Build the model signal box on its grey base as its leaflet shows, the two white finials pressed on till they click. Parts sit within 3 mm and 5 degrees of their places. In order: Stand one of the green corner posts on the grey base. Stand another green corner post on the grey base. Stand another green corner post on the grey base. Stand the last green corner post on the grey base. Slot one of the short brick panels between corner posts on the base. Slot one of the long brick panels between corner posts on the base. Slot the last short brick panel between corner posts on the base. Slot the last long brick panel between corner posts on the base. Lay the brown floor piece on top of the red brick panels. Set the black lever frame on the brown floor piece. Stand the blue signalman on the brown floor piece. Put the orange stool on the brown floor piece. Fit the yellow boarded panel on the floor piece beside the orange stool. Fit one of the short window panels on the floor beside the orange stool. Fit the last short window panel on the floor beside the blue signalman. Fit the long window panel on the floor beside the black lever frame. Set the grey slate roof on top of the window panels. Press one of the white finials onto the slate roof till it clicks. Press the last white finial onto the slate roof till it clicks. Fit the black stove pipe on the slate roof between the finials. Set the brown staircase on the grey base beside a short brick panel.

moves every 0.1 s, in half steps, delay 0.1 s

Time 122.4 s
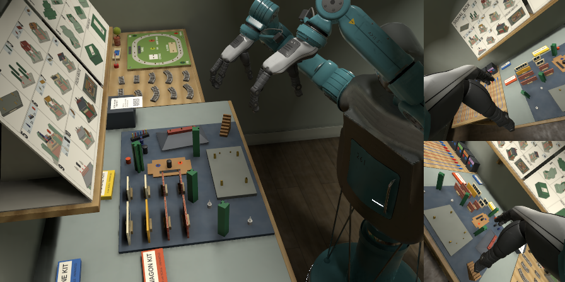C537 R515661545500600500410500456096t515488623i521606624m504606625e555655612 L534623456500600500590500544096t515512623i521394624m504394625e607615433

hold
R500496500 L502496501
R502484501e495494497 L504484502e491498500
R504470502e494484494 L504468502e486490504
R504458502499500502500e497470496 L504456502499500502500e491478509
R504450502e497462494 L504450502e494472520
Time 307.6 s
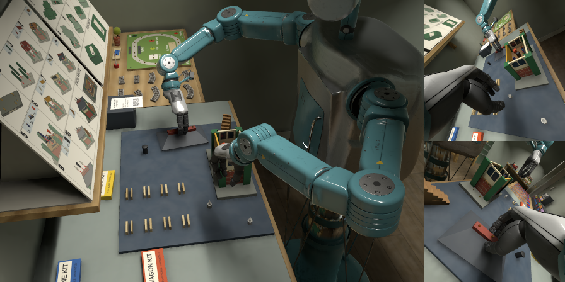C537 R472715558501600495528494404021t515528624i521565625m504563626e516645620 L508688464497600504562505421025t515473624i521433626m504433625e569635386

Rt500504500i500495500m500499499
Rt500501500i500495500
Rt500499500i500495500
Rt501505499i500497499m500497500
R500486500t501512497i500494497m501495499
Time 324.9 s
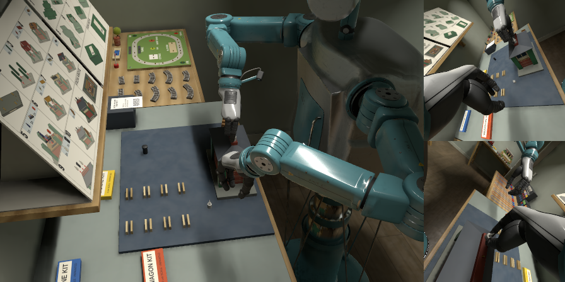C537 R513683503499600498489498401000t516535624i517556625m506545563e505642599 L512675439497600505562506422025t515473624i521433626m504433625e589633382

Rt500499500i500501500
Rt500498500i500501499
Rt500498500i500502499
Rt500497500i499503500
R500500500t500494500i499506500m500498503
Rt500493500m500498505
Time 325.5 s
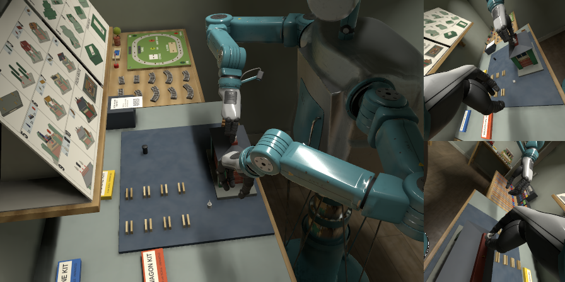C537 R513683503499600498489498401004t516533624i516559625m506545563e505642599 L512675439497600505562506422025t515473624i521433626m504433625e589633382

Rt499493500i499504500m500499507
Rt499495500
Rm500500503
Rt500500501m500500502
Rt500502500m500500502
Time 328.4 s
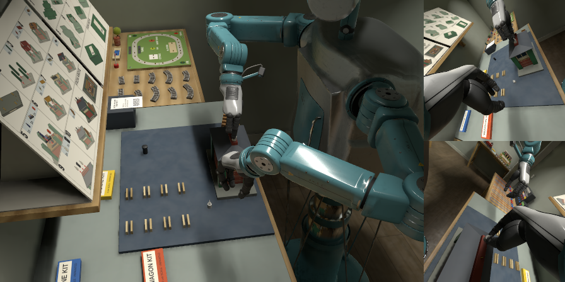C537 R514680503499600497489497401000t515538624i517556625m507544570e505641600 L512675439497600505562506422025t515473624i521433626m504433625e589633382

Rm500500497
Rt501504499m500500498
R500504500
R500508500
R502514501
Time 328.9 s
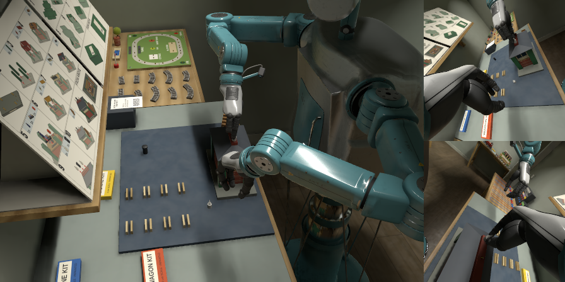C537 R514680503499600496489496401000t515537624i516556626m507544567e505641600 L512675439497600505562506422025t515473624i521433626m504433625e589633382

R504518502m500500501
R504520502t501506498i501494498m499500500
R503524504m500500499
R503524504
hold
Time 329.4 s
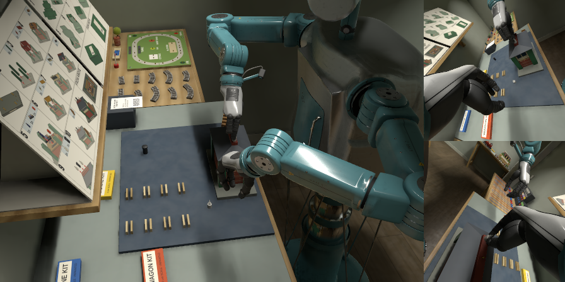C537 R514681503498600495489495401000t514538624i516556625m506544567e506642600 L512675440497600505562506422025t515473624i521433626m504433625e589633382

R504518502
R502516501
R502514501
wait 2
R502508501
R500500500
R501498498
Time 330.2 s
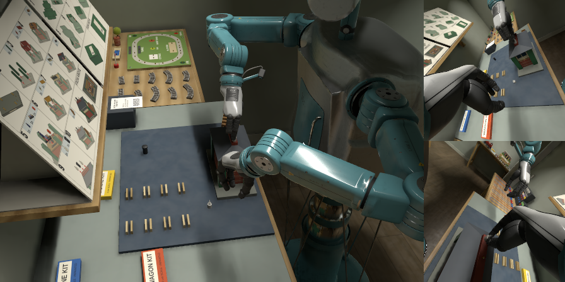C537 R514681503499600496489496401000t514538624i516556625m507544566e506642600 L512675440497600505562506422025t515473624i521433626m504433625e589633382

R501494498
Rt501508498i501493498
Rm500501499
Rt501505499i501496499
Rt501504499
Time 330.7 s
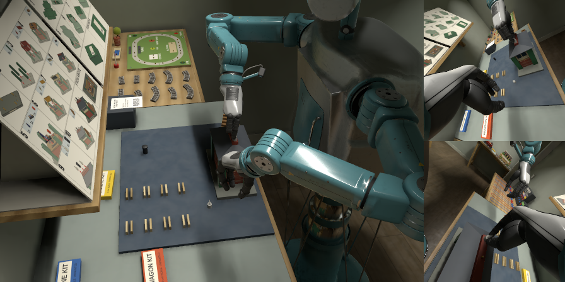C537 R514680503499600497489496401000t514537624i517556626m507545565e505641600 L512675439497600505562506422025t515473624i521433626m504433625e589633382

Rm500499501
Rm500499502
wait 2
R497502501
R494504503t501503499i500497499
Rt500501500i500499500
Rt500499500i500501500
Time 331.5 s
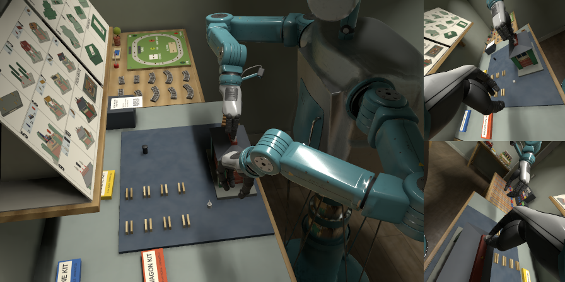C537 R513681503499600497489496401000t514537624i516556626m507544567e506641600 L512675439497600505562506422025t515473624i521433626m504433625e589633382

Ri500501500
Rt500498500i500502500
Rt500497500i500503500
Rt500494500i499507500m500500501
Rt501493500i499508500m500500502
Rm500501503
Rm500501503
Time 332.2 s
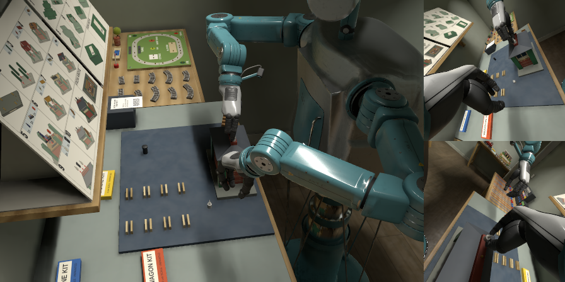C537 R513681503499600497489497401009t515530624i516564626m507544569e506641600 L512675439497600505562506422025t515473624i521433626m504433625e589633382

Rm500500502
Rm500500502
Rm499500502
hold
Rm500500502
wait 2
Rm500499501
R500496500
R500480500
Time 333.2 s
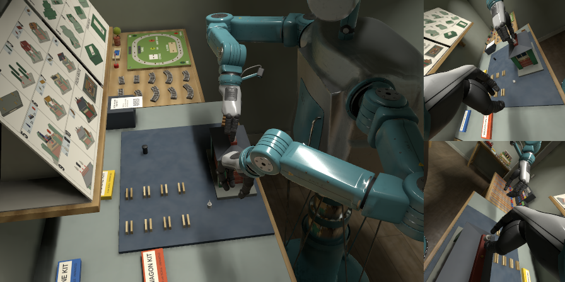C537 R513681503499600497489497401012t515528624i515566626m506544574e506641600 L512675439497600505562506422025t515473624i521433626m504433625e589633382

R499462497500502500500
R494454490500510500500
R490454481500520500500t500499500i500501500
R485474472500528500500
R481494467500534500500
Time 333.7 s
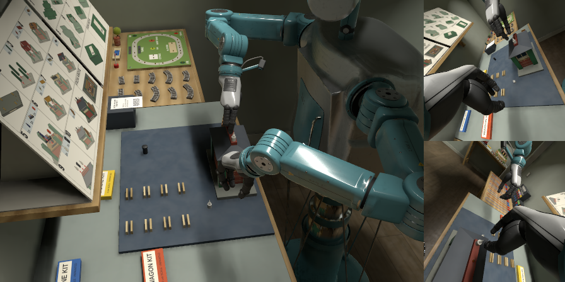C537 R511671500499600497479497402012t515528624i516566626m506543574e504635595 L512675439497600505562506422025t515473624i521433626m504433625e589633382

R478512466500536500500t500499500e491492461
R478522464499538502500
R478532464499538502500
R478538464500538500500
R478544464500538500500
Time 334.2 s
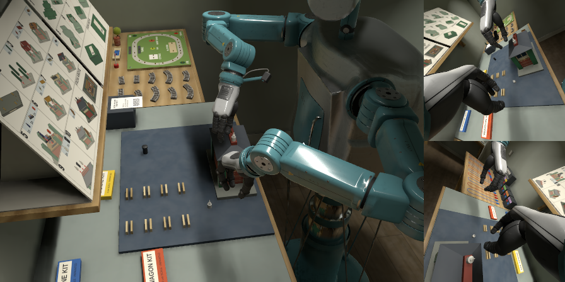C537 R506675492498600497451496413013t515527624i516567626m506543574e502635586 L512675439497600505562506422025t515473624i521433626m504433625e589633382

R480548465499538502500
R479554466499538502500
R478558466500538500500
R478568464500536500500
R480576465499536502500e513540441
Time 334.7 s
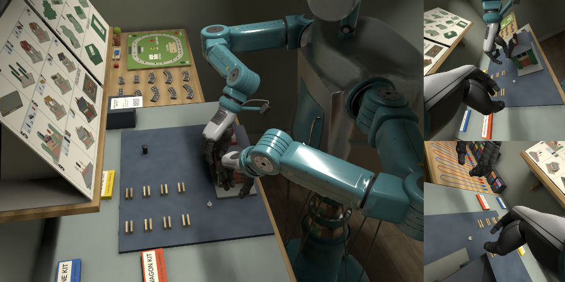C537 R500690482497600498422497438013t515527624i516567626m506543574e503645568 L512675439497600505562505422025t515473624i521433626m504433625e589633382

R481584467499534502500e517544446
R484590471499530502500e521550452
R489580483500520500500e518544466
R495558493500510500500
R496530498
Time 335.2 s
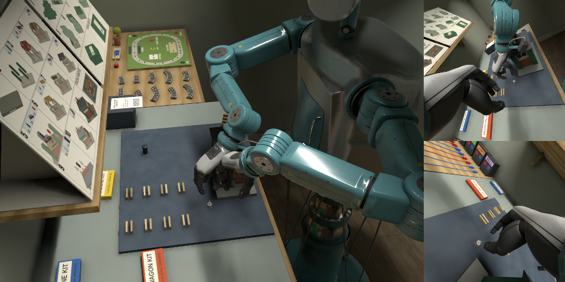C537 R496710475497600499409497459013t515527624i516567626m506543574e507654558 L512676439497600505562506422025t515473624i521433626m504433625e589633382

hold
hold
hold
hold
R502516501
R504532502497500501500
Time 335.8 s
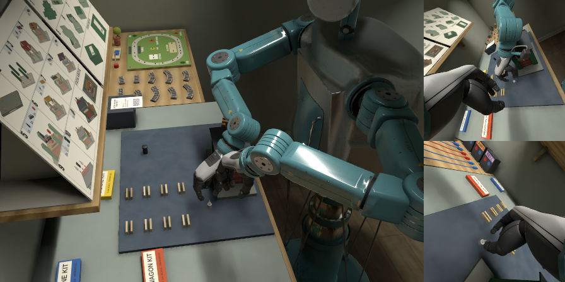C537 R495714475497600499408497460013t515527624i516567626m506543574e507657557 L512675439497600505562506422025t515473624i521433626m504433625e589633382

R504536502
R500530500t501503500i500496500
R500522500t500505500i500494500
R500512500t500505500i500493500
Rt500505500i500493500
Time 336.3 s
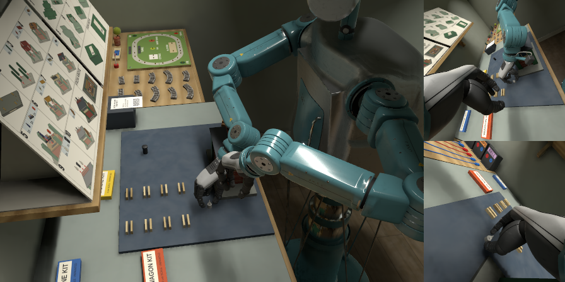C537 R496721475496600498408496460010t515529624i516564626m506543574e509661557 L512675439497600505562506422025t515473624i521433626m504433625e589633382

R502506501t500504500i501493500
Rt500504500i501493500
Rt500501500i501496499
Rt501506498i501493497m500500499
Rt501510496i501489495m500500497
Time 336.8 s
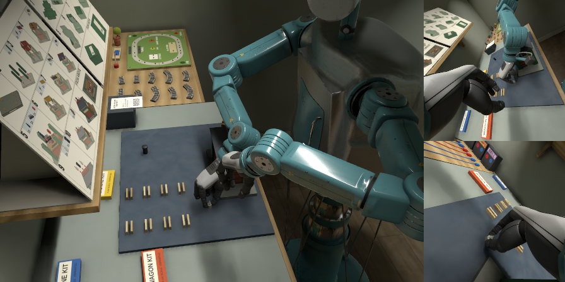C537 R496721474496600498408495460003t515532625i516557627m506543574e509661557 L512675440497600505562506422025t515473624i521433626m504433625e589633382

Rt502513496i502489496
Rt501513496i502489496m500500497
Rm500500497
R501500503i502488496m500500497
R501480503m500500497
